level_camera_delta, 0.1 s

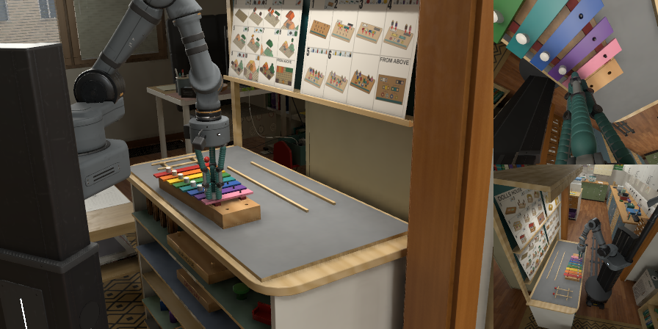R -107 506 1339, 0 100 -1, 87 0 49, 13. Base. Camera 586, -1 31 95, 100 4 0

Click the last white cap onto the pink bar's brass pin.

R500499500500500500494 B500500500
